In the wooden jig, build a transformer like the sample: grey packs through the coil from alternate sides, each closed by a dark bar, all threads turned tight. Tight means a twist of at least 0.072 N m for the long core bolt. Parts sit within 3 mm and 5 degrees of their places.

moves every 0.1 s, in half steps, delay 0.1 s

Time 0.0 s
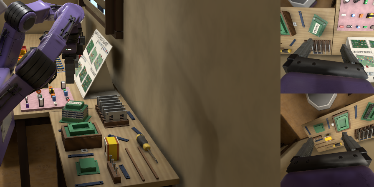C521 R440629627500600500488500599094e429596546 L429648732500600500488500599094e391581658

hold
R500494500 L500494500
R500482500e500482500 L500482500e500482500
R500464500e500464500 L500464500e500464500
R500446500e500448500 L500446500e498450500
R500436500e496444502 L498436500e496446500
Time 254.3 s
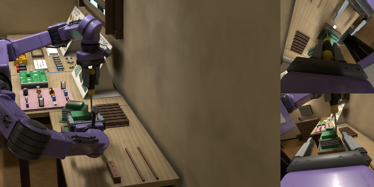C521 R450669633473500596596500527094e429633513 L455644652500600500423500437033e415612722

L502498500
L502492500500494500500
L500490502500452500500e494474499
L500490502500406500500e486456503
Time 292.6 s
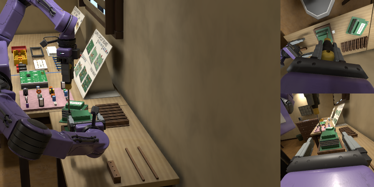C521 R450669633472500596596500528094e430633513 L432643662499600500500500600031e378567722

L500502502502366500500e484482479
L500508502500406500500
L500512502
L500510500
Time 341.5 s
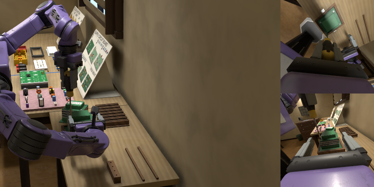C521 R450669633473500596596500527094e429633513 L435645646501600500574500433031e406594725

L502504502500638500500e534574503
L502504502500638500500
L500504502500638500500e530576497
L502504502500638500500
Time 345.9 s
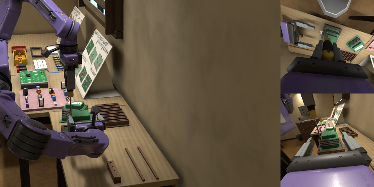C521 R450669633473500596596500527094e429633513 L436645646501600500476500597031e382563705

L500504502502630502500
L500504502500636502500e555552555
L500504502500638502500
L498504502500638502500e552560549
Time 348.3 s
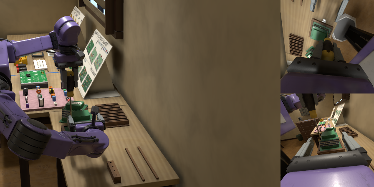C521 R450669633473500596596500527094e429633513 L436645646501600500410501456031e416618723

hold
L500496502
L500488502500494500500
L500488502500454500500
L500490500500406500500
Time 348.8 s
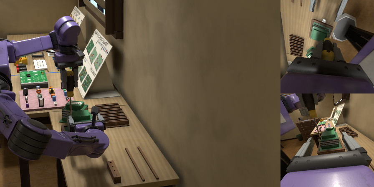C521 R450669633472500596596500528094e429633513 L436644647500600500411500454031e415616723

L498496500500374500500e479438512
L500498500500362500500
L500498500500360500500e473434508
L500498500500358500500
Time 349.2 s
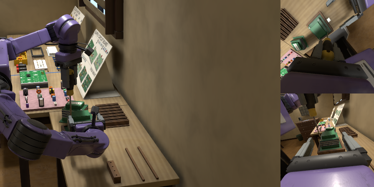C521 R450669633472500596596500528094e429633513 L435643647500600501465500406031e411604725

L498498498500358498500e468432501
L498498500500358498500
L500498500500358498500e464434493
L500498500498358500500
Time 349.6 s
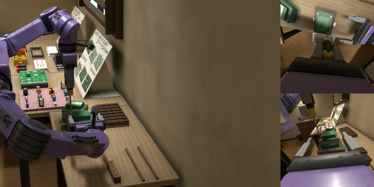C521 R450669633472500596596500528094e429633513 L435643646500600501549501413031e405592724

L500498498498358500500
L500498498500360500500e460434478
L500498498500360500500
L500500500500358500500e456442470
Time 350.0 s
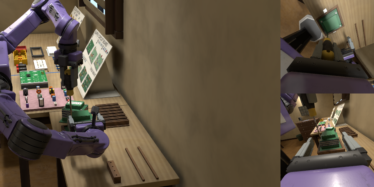C521 R450669633472500596596500528094e430633513 L435643646500600500598500481031e398580721

L500500500500358500500
L500498500500358500500e453444460
L502498500500358500500
L502498500500358500500
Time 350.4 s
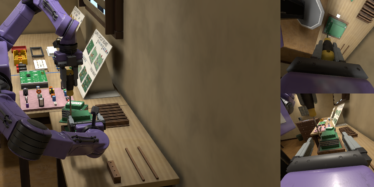C521 R450669633472500596596500528094e429633513 L435643646500600500578500563031e390570714

L502498500500360500500e448452445
L502498502500360498500e452460448
L500500502500358498500e469476465
L500504502500366500500e487490483
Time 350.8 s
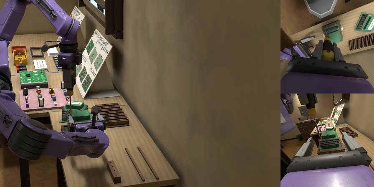C521 R450669633472500596596500528094e429633513 L436643646500600500503500600031e381562705

L500510502500406500500e504502500
L500512500e511508507
L500510500
L500508502500502500500
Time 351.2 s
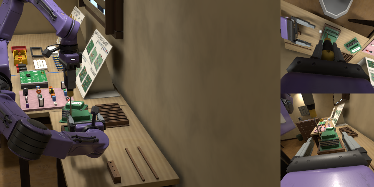C521 R450669633473500596596500527094e429633513 L436645646500600500453500588031e382563705

L500504502500522500500
L500504502500546500500
L500504500502580500500e533526533
L500504500502606502500
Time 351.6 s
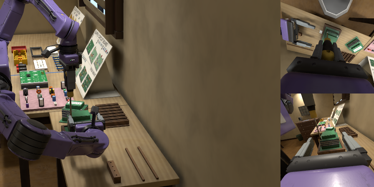C521 R450669633473500596596500527094e429633513 L436645646501600500467501595031e385565708

L500504502502624502500
L500504502500630502500
L498504504500632500500
L498504502500630500500
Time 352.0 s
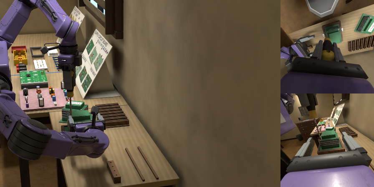C521 R450669633473500596596500527094e429633513 L436645646500600500538500592031e392572716

L498504502502630500500e543556534
L500504502502624500500
L500504504502588502500
L502504504500546502500
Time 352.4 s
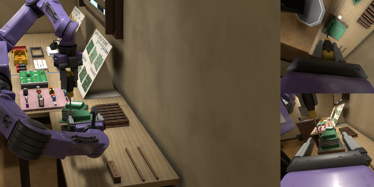C521 R450669633473500596596500527094e429633513 L435645646500600500591500541031e398581721

hold
L500504502
hold
L500504502502504500500
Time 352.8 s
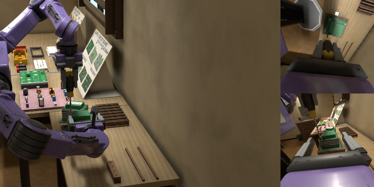C521 R450669633473500596596500527094e429633513 L436645646500600499595500530031e399582721

L500504502502520500500
L500504502502540500500e513520507
L500504502502568500500
L500504502502588500500e527544514
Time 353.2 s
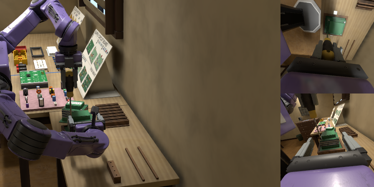C521 R450669633473500596596500527094e429633513 L435645646500600500599500511031e401584722

L500504504500602500500
L500504504500606500500e531554515
L500504504500608500500
L500504502500602500500e527552508
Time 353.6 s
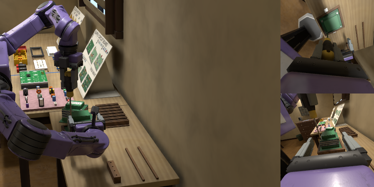C521 R450669633473500596596500527094e429633513 L435645646500600500587500452031e405593725

L500504502500574500500
hold
hold
hold
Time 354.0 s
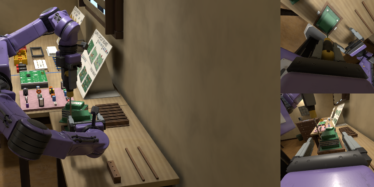C521 R450669633472500596596500528094e429633513 L435645646500600500569500427031e407597725

hold
L500500500502502500500
L500498500502498500500
L500490502500494500500
L500482502500486500500
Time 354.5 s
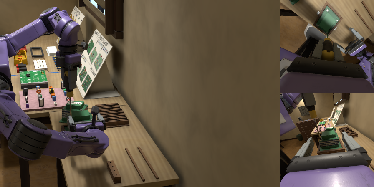C521 R450669633473500596596500527094e429633513 L435645646500600500569500428031e407596725

L500468502500466500500
L502460502500444500500e477454492
L507448509500412500500e463440491
L513442515500388500500e451430490
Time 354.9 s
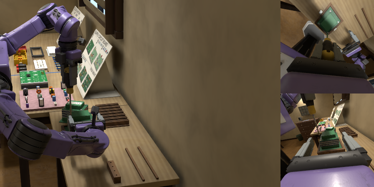C521 R450669633472500596596500528094e429633513 L436639647500600500584500446031e403589724

L520442526500370500500e443426489
L525448534500364500500e441430487
L532460543500362500500e443440489
L536472549500362500500e447450487
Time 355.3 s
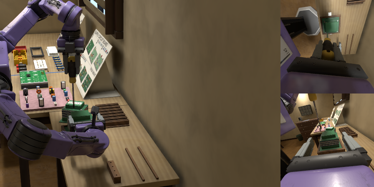C521 R450669633472500596596500528094e429633513 L439630651500600500598500521031e393577722

L540488554500362500500e455458486
L540500554500362500500e461464485
L538516551502364500500e468468479
L534532545502364500500e474472476
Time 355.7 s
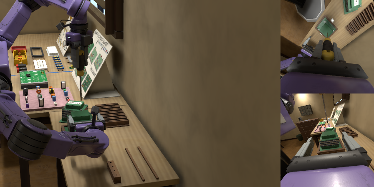C521 R450669633472500596596500528094e429633513 L446628660500600500549501587031e386570719

L527546534502364498500e478474470
L520554526500368498500
L511554515500394498500
L503548508500426498500
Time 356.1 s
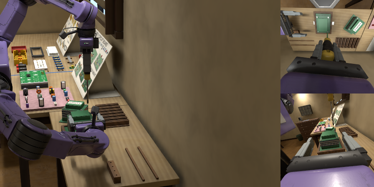C521 R450669633472500596596500528094e429633513 L450636666500600500470500595031e383566713

L500530504500460500500
hold
L500502500
hold
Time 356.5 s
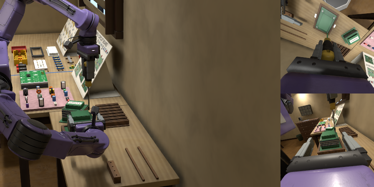C521 R450669633472500596596500528094e429633513 L451641667500600500447500585031e383565711

hold
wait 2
L500506500
L500512500
L500516500
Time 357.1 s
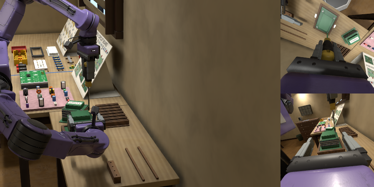C521 R450669633473500596596500527094e429633513 L451642667500600500448500585031e383565711

L500516498500504500500
L500510500500520500500
L498506500500542500500e514516523
L498506500500574500500
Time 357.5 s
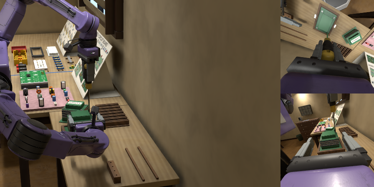C521 R450669633473500596596500527094e429633513 L451644667500600500457500590031e384566713

L500506500500600500500
L500506502500616502500e530544551
L500506502500620502500
L500506502500622502500
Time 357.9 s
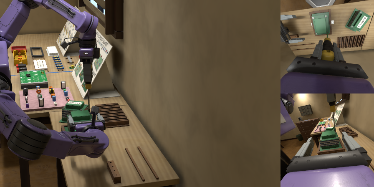C521 R450669633473500596596500527094e429633513 L451644666500600501519499598031e389572720

L500506502500622500500e530550543
L500506502500622500500
L500504502500614500500
L500504502500580500500
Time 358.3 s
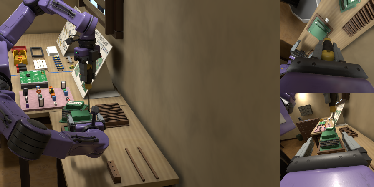C521 R450669633473500596596500527094e429633513 L450644667500600500580500561031e393580727

L500504502500542500500
hold
hold
hold
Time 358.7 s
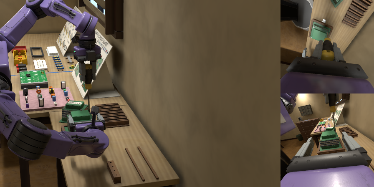C521 R450669633473500596596500527094e429633513 L450644667500600500589500545031e394582728

L500504500500524500500e509518509
L500504500500552500500
L500504500500590502500
L500504502500618502500e526552522
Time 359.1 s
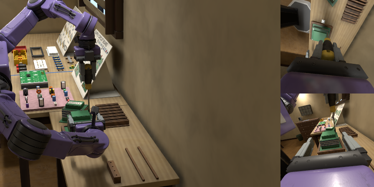C521 R450669633473500596596500527094e429633513 L450644667500600501598500520031e396585730

L500504502500636502500
L500504502498642500500
L500504502498644500500e526564520
L500504502498644500500
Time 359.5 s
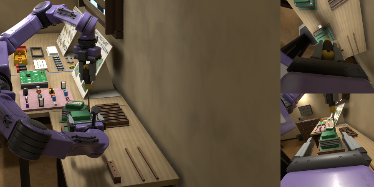C521 R450669633473500596596500527094e429633513 L450644667500600501581500441031e400595733

L500504502500644500500e525566512
L500504502500644500500
L500504502500644500500e524568506
L500504502498644502500
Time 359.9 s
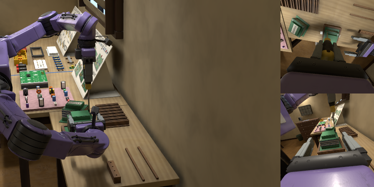C521 R450669633473500596596500527094e429633513 L450644667500600501507501400031e404605735

L500504504498644502500
L502504502498642502500e523566494
L500504502500642500500
L500504500500636500500e515548493
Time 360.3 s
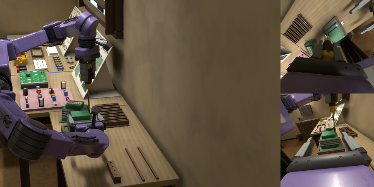C521 R450669633473500596596500527094e429633513 L450644667500600501428500430031e408616734

L500504500500596500500
L500504500498550502500
hold
L500504500
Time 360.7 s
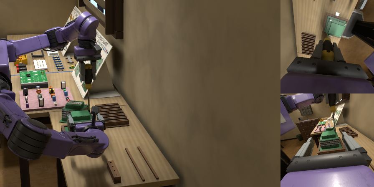C521 R450669633473500596596500527094e430633513 L451644667500600500406500466031e409619734

hold
L500504500500500500500
L500496500
L500490500500492500500
L500488500500452500500
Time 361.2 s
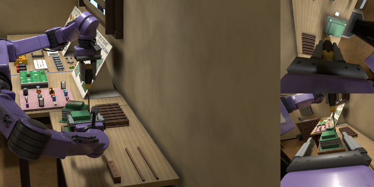C521 R450669633472500596596500528094e430633513 L451644667500600500406500465031e409619734

L498490500500406500500
L498494500500374500500e481444506
L498498500500362500500
L500498500500360500500
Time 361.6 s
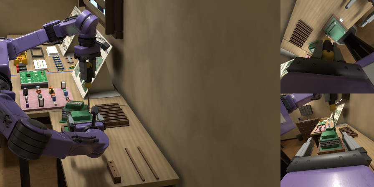C521 R450669633472500596596500528094e429633513 L450643667500600500447500415031e406609735

L500498500500358498500e476442502
L498498500500358498500
L498498500500358500500
L498498500500358500500e475442492
